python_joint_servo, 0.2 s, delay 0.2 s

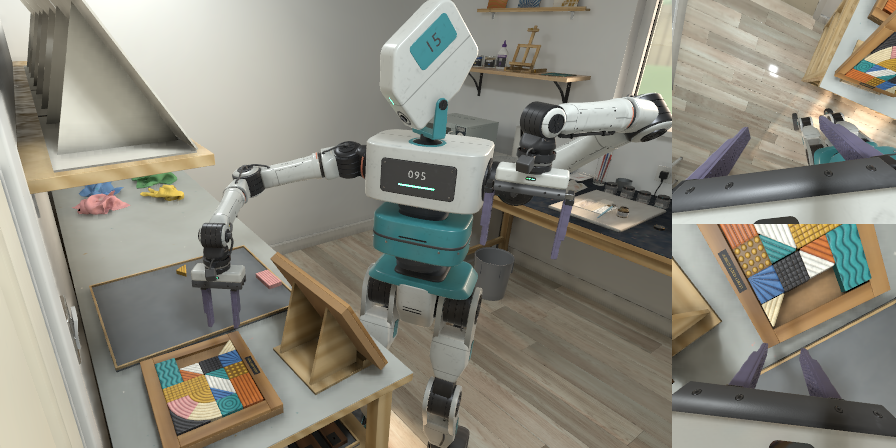R joints 67 60 -76 84 -101 83 1, 492 -403 61, 1 0 -100, 37 -93 0, 59. L joints -11 130 37 114 -46 91 -138, 340 281 382, 0 0 -100, 0 -100 0, 128. Torso joints 397. Base. Camera 1264 308 804, -82 -40 -41, -44 90 1
right.servo_j([1.172, 1.053, -1.324, 1.465, -1.755, 1.443, 0.021])
right.gripper.move(0.059)
left.servo_j([-0.200, 2.270, 0.651, 1.990, -0.799, 1.585, -2.410])
left.gripper.move(0.128)
torso.move(0.397)
base.move(0.000, 0.000, 0.000)

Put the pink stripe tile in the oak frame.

right.servo_j([1.113, 1.271, -1.304, 1.457, -1.684, 1.389, -0.398])
